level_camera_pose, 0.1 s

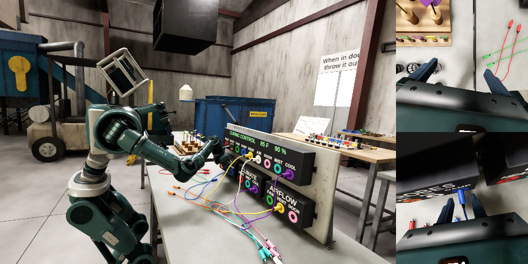R 195 395 1075, 48 86 18, 34 1 -94, 38. L -199 246 1446, 37 93 4, 10 0 -99, 110. Base. Camera 469, 1 16 99, 100 -5 0
R549599519548586518534501406038 L450562611537593504510500401110 B500500500

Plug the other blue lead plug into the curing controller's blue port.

R541593517547586519536501407038 L450561611
